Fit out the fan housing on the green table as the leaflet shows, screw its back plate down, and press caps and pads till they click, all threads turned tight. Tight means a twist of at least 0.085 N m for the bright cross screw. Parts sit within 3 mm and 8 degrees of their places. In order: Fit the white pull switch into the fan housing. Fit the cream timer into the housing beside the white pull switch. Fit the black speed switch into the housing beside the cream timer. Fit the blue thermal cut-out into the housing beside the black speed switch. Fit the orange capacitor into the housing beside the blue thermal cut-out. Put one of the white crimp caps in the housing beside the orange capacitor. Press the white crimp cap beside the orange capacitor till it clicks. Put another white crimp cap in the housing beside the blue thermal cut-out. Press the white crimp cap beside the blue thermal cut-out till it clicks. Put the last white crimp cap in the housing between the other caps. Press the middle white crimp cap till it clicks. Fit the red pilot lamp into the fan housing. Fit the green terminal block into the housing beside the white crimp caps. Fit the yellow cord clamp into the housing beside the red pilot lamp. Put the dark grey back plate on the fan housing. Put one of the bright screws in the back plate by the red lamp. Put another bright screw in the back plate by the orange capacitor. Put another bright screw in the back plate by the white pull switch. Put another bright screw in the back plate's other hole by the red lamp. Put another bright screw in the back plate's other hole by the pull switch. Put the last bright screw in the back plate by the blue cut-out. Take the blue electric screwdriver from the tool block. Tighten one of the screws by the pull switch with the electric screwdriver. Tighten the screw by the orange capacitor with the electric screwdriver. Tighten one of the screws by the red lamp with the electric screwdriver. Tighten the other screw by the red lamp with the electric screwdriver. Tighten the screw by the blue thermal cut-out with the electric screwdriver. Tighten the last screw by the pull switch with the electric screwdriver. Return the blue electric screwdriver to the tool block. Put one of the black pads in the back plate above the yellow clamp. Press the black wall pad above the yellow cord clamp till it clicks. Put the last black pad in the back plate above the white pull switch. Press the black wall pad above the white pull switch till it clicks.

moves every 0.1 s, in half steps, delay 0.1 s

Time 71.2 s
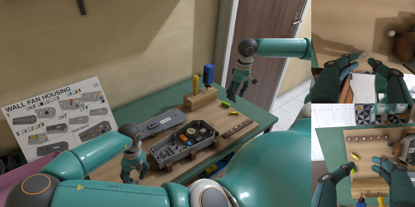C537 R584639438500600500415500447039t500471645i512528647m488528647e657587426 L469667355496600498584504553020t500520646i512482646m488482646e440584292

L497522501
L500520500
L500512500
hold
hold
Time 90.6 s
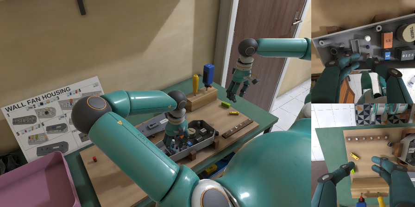C537 R584639438500600500415500447039t500471645i512528647m488528647e657587426 L509659385500600501593500538014t500516645i512484646m488484646e456574339

L498512499499500502500t500503501e505496504
L498512499
L496514499
Lt500504502
hold
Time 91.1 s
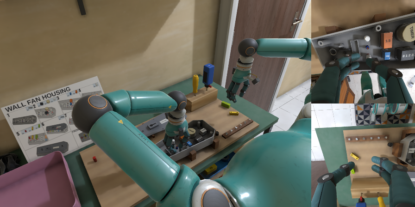C537 R584639438500600500415500447039t500471645i512528647m488528647e657587426 L509659385500600501593499537014t500515644i512484646m488484646e457573339

Lt500505503
hold
Lt500506503
Lt500506503
Lt500509503i500497500m500498500
L498510499
L498502499t500510503
L498492499t500510503
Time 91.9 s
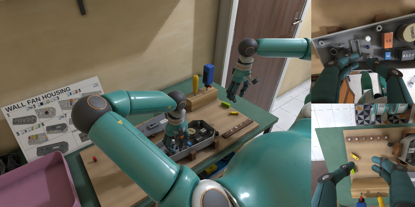C537 R584639438500600500415500447039t500471645i512528647m488528647e657587426 L509659385500600501593499538017t500517645i512482646m488482646e456573339

L497482501
L491474507499502502500t500501500
L478474513500506500500t500495498
L453482527500512500500t500494498
L430490540499518502500
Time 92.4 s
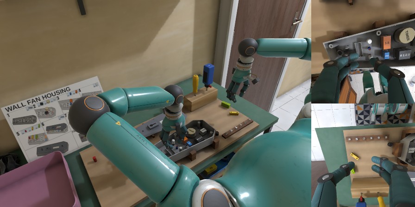C537 R584639438500600500415500447039t500471645i512528647m488528647e657587426 L505653387500600501594500534024t500523646i512482646m488482646e456572336

L419496546499522502500e485516490
L416496548499522502500
L418502548499522502500
L416510548501522503500
L418520548501522503500
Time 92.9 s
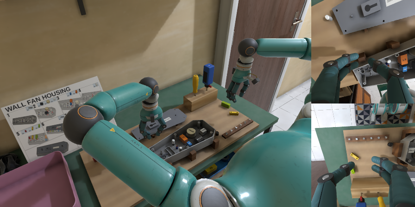C537 R584639438500600500415500447039t500471645i512528647m488528647e657587426 L483653400499600500599501515021t500520646i512482646m488482646e452577334

L419526546501522503500e497528518
L420532547501522503500e500528522
L423536546501522503500
L428536544501520503500
L435534537501518503500
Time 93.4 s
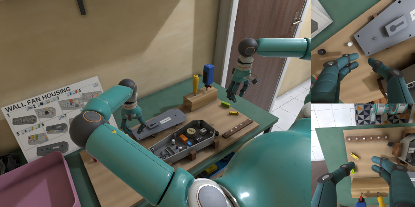C537 R584639438500600500415500447039t500471645i512528647m488528647e657587426 L461661412497600500600503494021t500520646i512482646m488482646e451586339

L453530527501512503500
L475524516502506501500
L491514507502504501500
hold
hold
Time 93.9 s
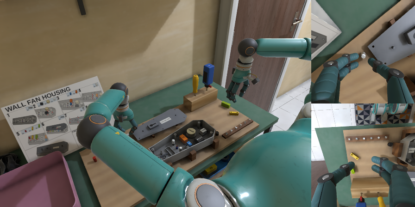C537 R584639438500600500415500447039t500471645i512528647m488528647e657587426 L452667418497600501599503486021t500520646i512482646m488482646e451593344

hold
hold
L499508497
L499518497
L499522497
L500520500499500502500
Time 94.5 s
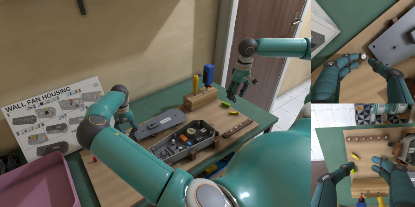C537 R584639438500600500415500447039t500471645i512528647m488528647e657587426 L452669417496600501599504486021t500520646i512482646m488482646e451594344

L500512500
L500504500500500500500
hold
hold
Lt500495500i500504500m500505500
hold
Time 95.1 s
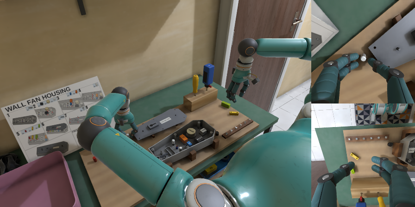C537 R584639438500600500415500447039t500471645i512528647m488528647e657587426 L452671417496600501599504486021t500520646i512482646m488482646e451595344

Lt500495500
Lt500496500i500504500m500504500
Lt500499500i500499500m500501500
Lt500496498i500502499m500503499
Lt500499500i500502500m500501500
Lt500498499i500501500
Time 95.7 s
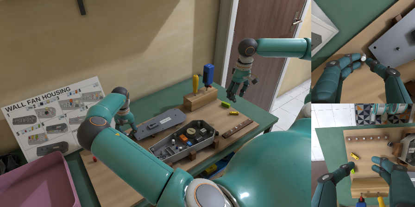C537 R584639438500600500415500447039t500471645i512528647m488528647e657587426 L452671417496600501599504486009t500513645i512486646m488488646e451595344

Lt500496499i500503499m500503499
Lt500492497i500505498m500506498
hold
Li500506498
Li500507498
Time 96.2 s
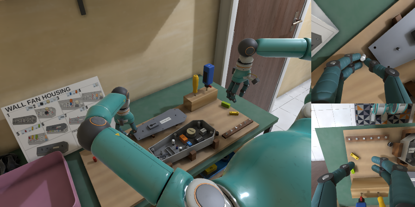C537 R584639438500600500415500447039t500471645i512528647m488528647e657587426 L452671417496600501599504486003t500510644i512486646m488493645e451595344

hold
hold
L508488496500498500500t500496499
L515474493500496500500t500497499
L538464484500490500500i500506498m500499500
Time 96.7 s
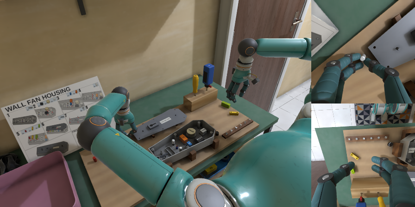C537 R584639438500600500415500447039t500471645i512528647m488528647e657587426 L452671417496600501599504486002t500509644i512486646m488494644e451594344

L559460473500484500500t500497499i500505499e502458484
L572456467500482500500t500498499i500504499m500499501
L577454465500480500500m500499501
L581456466500480500500m500499501
L579458466500480500500t500498500
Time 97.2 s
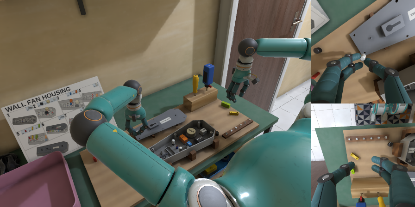C537 R584639438500600500415500447039t500471645i512528647m488528647e657587426 L468659410495600501600505501003t500510645i512486647m488493645e451584339

L582466463500478500500t500499500i500504499m500499500
L586474460498478499500e519464501
L588484460498478499500i500503499m500498501e523466507
L588490460500476500500t500499500e524470509
L588494460500476500500i500502499e525474514
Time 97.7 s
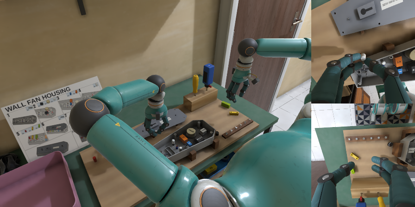C537 R584639438500600500415500447039t500471645i512528647m488528647e657587426 L491651399494600500598505521004t500511645i512487647m488492645e455574338

L583496461498478499500t500500499m500499500e526476516
L560512471498484499500
L536528484501490498500i500501500m500499500
L516536491t500498500i500502500m500501500
L505534498t500495499i500504499m500503499
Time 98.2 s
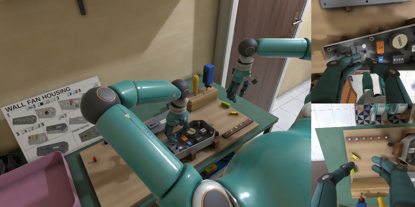C537 R584639438500600500415500447039t500471645i512528647m488528647e657588426 L510653391494600500593505537006t500512645i512487646m488490646e461570343

L500520500t500493498i500506498m500504499
Lt500495498m500503499
L500500500t500497499i500505498m500501500
Lt500499499i500504498m500499500
Lt500499500i500504499m500498501
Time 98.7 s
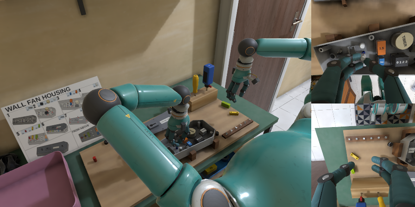C537 R584639438500600500415500447039t500471645i512528647m488528647e657587426 L510658391495600500593505538003t500510645i512487647m488493645e461572344

Lt500499500i500503499
Lt500499500m500498501
Li500502499
L500500500499500502500
L500504500498500506500t500499500m500499500
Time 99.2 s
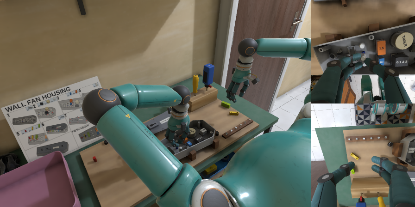C537 R584639438500600500415500447039t500471645i512528647m488528647e657588426 L510658391495600500593505538005t500511646i512487647m488491646e461572344

L502506501499500508500i500502500
L502508501
L500508500501500503500
L498510499
L500510500
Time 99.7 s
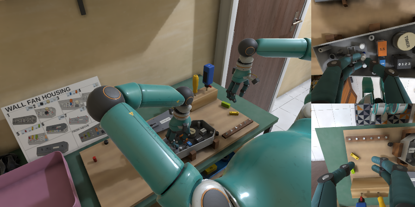C537 R584639438500600500415500447039t500471645i512528647m488528647e657588426 L510659391491600499592509538006t500512646i512487647m488491646e463572347

L500510500
L500510500
hold
L500502500
hold
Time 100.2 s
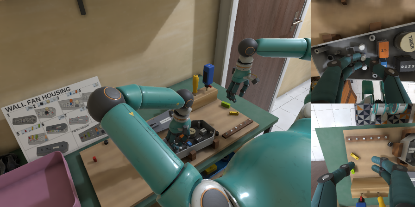C537 R584639438500600500415500447039t500471645i512528647m488528647e657587426 L510662391490600499592509538006t500511646i512487647m488490646e463573347

hold
Lt500499500i500501500
Lt500501500i500501500
Lt500502500i500498500m500498500
Lt500503500i500497500m500497500
Lt500504500i500495500m500495500
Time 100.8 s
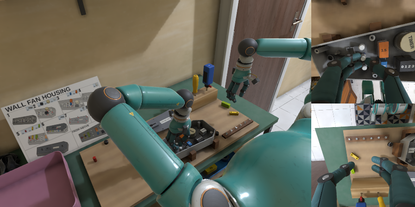C537 R584639438500600500415500447039t500471645i512528647m488528647e657588426 L510662391490600500592509538007t500512646i512486647m488490646e463573347

Lt500505500m500495500
Li500499499
hold
Li500502499
Lt500500499i500501500
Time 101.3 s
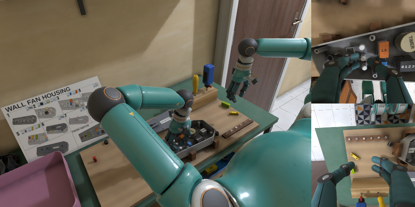C537 R584639438500600500415500447039t500471645i512528647m488528647e657588426 L510662391490600499592509538017t500518646i512483646m488485646e463573347

L500494500
L500484500
L496478500499500497500
L485480499500500494500e485494477
L477488498502500490500e477498470
L473496498502500488500
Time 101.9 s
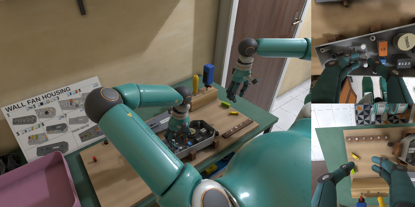C537 R584639438500600500415500447039t500471645i512528647m488528647e657588426 L509658391493600499592507538016t500518645i512484647m488484646e462572345

L479502499501500492500
L492506499500500496500
L499508502
L500508500
L500508500
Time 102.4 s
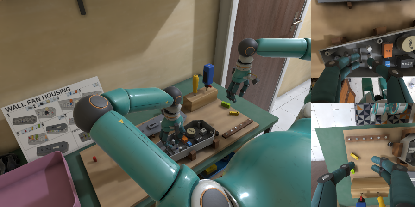C537 R584639438500600500415500447039t500471645i512528647m488528647e657587426 L505658390499600500593501538016t500518645i512484647m488484646e457574340

L500508500t500500501
L498510499
L498512499
L498514499t500502502
L498514499
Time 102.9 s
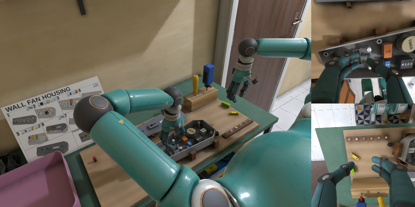C537 R584639438500600500415500447039t500471645i512528647m488528647e657587426 L506659391500600501593500537015t500516645i512484647m488484646e457574340

L496514499t500503502
hold
Lt500504502
Lt500505502
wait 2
L496510499t500508503i500498500m500497500
L496504499t500509503
L498494499t500509503i500498500
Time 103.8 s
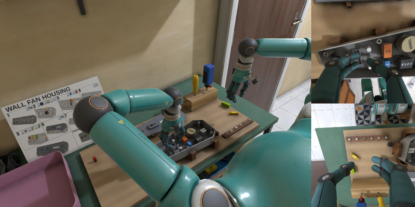C537 R584639438500600500415500447039t500471645i512528647m488528647e657587426 L505659390500600501593500537016t500517645i512483647m488483646e457574340

L498482499499498502500t500509502
L492474499501496503500t500503500
L477472498501490503500t500497498
L454480498504480501500t500495498
L433490496507472503500
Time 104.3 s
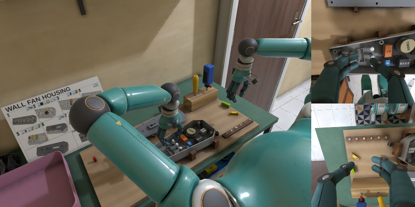C537 R584639438500600500415500447039t500471645i512528647m488528647e657587426 L502653390498600501590501543024t500523646i512482647m488482646e456572337

L421494494507468505500e475498448
L419494493507468505500e477498447
L419494495507468503500t500499500e477502447
L421494494507466503500
L421496494509466505500
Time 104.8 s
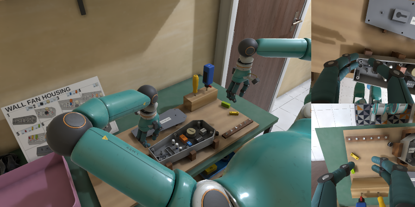C537 R584639438500600500415500447039t500471645i512528647m488528647e657588426 L480651389495600508573499568021t500520645i512482647m488482646e449573323

L419498495509466505500
L419502495507466505500
L420508496505466504500
L420516496504466506500
L420520496505468508500e493508485
